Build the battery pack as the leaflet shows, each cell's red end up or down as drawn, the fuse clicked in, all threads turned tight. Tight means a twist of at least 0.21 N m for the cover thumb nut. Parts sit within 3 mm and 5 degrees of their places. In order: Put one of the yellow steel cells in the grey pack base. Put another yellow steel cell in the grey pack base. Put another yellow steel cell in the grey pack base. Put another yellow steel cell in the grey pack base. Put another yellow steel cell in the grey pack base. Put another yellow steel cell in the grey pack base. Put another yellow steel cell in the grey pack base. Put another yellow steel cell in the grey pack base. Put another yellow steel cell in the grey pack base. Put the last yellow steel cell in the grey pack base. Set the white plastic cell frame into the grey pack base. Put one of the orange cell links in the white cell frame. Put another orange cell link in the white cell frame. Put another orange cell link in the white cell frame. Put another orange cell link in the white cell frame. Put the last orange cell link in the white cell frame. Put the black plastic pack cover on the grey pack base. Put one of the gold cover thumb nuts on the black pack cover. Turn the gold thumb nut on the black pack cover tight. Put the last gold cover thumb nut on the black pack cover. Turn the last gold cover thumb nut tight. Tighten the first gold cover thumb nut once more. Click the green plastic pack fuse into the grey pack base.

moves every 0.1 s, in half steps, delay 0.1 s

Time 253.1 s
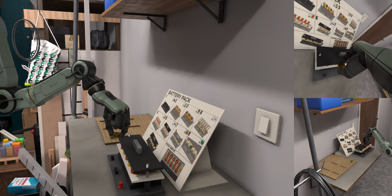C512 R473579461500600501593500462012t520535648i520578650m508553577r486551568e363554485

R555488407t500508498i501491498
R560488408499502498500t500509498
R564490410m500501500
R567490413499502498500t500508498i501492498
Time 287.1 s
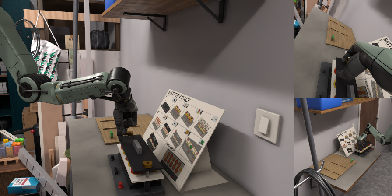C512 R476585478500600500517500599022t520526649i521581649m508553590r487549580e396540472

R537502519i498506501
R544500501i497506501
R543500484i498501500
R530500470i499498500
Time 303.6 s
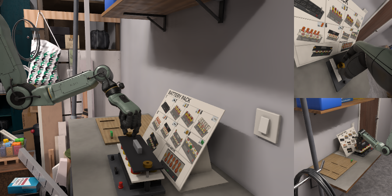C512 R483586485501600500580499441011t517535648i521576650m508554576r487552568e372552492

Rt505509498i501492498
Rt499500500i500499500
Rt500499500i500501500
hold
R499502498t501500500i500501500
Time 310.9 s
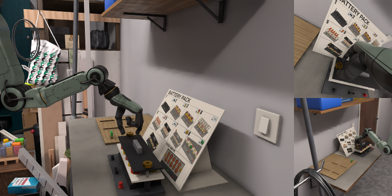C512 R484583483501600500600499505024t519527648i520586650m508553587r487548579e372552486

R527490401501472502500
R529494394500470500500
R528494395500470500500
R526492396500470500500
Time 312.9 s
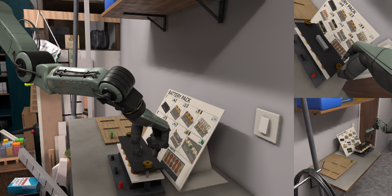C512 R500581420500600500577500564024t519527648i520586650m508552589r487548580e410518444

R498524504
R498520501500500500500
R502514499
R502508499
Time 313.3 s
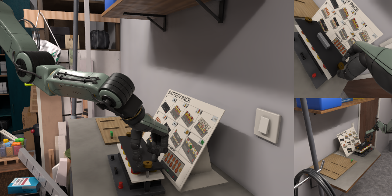C512 R500585420500600500576500565024t519527648i520586650m508552589r487548580e410518444

R500502500
hold
hold
hold
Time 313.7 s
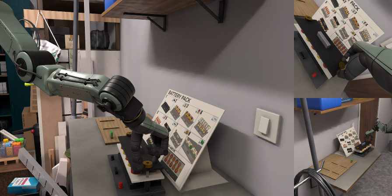C512 R500586420500600500576500565024t519527648i520586650m508552589r487548580e410517444

Ri500499500
Rt501504500i500495500
Rt501508500i501492500
Rt501510500i501490500
Rt501506499i501494498m500500499r500500499
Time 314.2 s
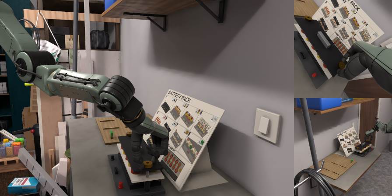C512 R500586420500600500576500565016t520532648i521581650m508552589r487548580e410517444

Rt500497500i499500500m500500501r499500500
Rt501506498i501491498m500500499r500500499
Rt502519495i503480495m500500496r500500497
Rt503530490i505470489
Rm500500496r500500496
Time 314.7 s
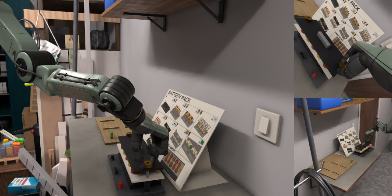C512 R501586420500600500576500565011t520534648i521576650m508552588r487548579e410517444

R498500501500502500500m500500496r500500496
R500500500500514500500t502527491i505473490m500500496
R500500500500530500500t502525492i504475491m500500496r500500497
R500500500500546500500t503523493i504477492m500500496r500501497
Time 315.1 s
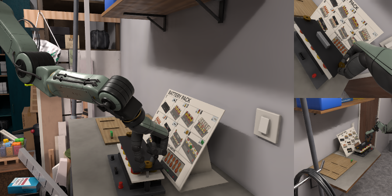C512 R501586420500600500579500561010t519535648i521575650m508553583r487548574e409519445

R500500500500560500500t504521494i503479493r500501497
R499500498499566498500t505520494i503480493m500500497r500501497
R500500500499566498500t505519495i502481494m500501497r500501497
R500500500498564501500t506518495i502483494
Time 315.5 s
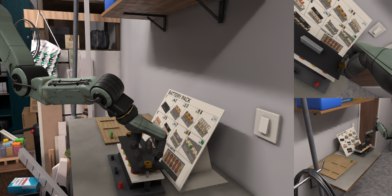C512 R500586420500600500597500523010t517535648i522575650m508553578r487549570e399532454

R499500498498564501500r500502499
R499500498500562500500t506517496i502483495r500502499
R498500501499544498500i502484495
R498500501499520498500t507518495
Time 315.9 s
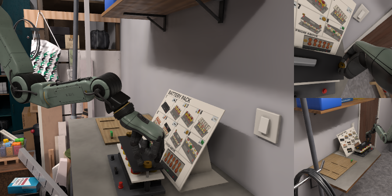C512 R501586420500600501597500476011t517535648i522576650m508554576r487551568e394538462

hold
hold
R499500498498516501500t507516496i501484495
R499500498498532501500
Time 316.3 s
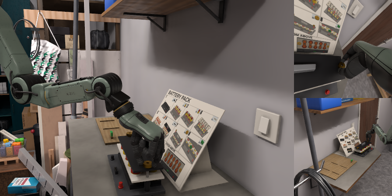C512 R501586420501600500595499467011t517535648i522576650m508554576r487552567e394539464

R499500498500544500500
R499500498500548500500
R499500498500532500500
R500500500498512501500
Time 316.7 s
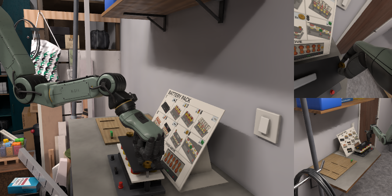C512 R501586420501600500581500441011t518535648i521576650m508554576r487552567e394540467

R499500498t508517495i502485495
hold
hold
R499500498500516500500
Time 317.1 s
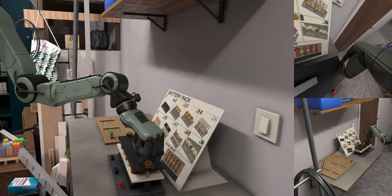C512 R501586420500600500578500437011t518535648i521576650m508554576r487552567e395539468

R499500498500532500500t508519495i502483495
R500500500500544500500
R500500500500548500500
R500500500500532500500
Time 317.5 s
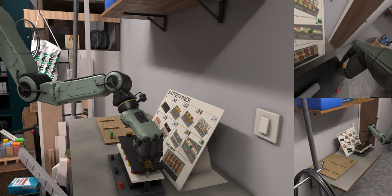C512 R500586420500600500564500423011t518535648i521576650m508554576r487552567e397538469

hold
Rt510518495i502485495
hold
hold
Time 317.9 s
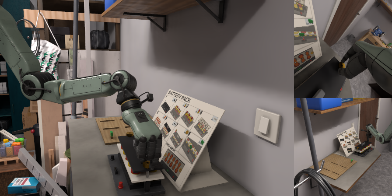C512 R501586420500600500553500415011t518534648i521575650m508554576r487552567e399537470

Rt505509498i501493498
Rt499500500i499500500
Rt500499500i500501500
hold
Rt501499500i500501500
hold
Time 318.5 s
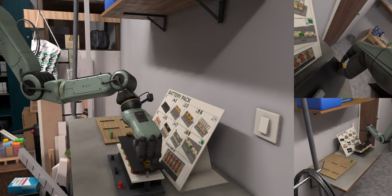C512 R500586420500600500552500415015t517532648i521578650m508554576r487552567e399537470

Rt501495500i499505500m500500501r500500501
Rt502493500i499509500m500499506r500498505
Rt502494500i499508500m500500507r500499506
Rt501498500i499504500m500500507r500499506
Rm500500507r500499506
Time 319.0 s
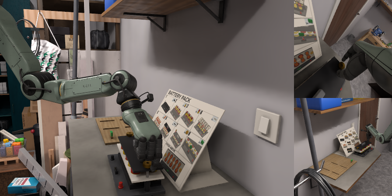C512 R500587420500600500552500415025t519526648i520586650m508553582r487551572e399537470

Rm500500503r500498505
R500500500500492500500m500500503r500498505
R498500501500478500500m500500502
R498500501500462500500
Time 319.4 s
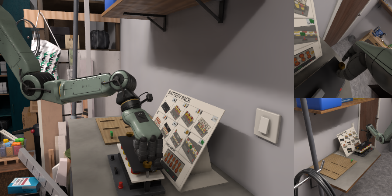C512 R501587420500600500556500417024t519526648i520586650m508553587r487548579e399537470

R497500500500450500500m500500502
R499500498500442500500
R499500498500438500500
R500500500502440499500
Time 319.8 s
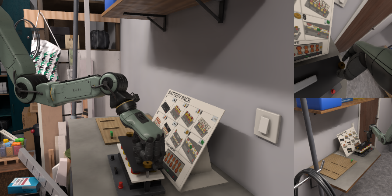C512 R500587420499600499584500445024t519526648i520586650m508553589r487548580e395539468

R500500500502440499500
R500498500502440499500
R499498498502438499500
R499500498502438499500
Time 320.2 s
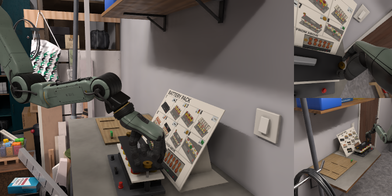C512 R500586420500600499599500488024t519526648i520586650m508553589r487548580e395538462

R502500499503436500500
R500500500503434500500
R500500500502440499500
R500498500500448500500
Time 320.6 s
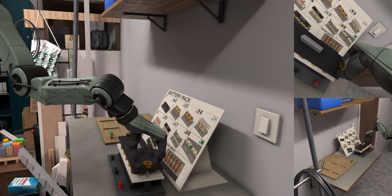C512 R500587420500600500593500536024t519526648i520586650m508553589r487548580e401530452

R498498501501452502500
R497500500501460502500
R499498498501478502500
hold
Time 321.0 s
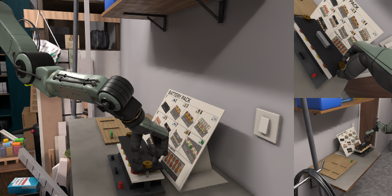C512 R500587420500600500577500564024t519526648i520586650m508553589r487548580e409519445

hold
hold
hold
Ri500499500
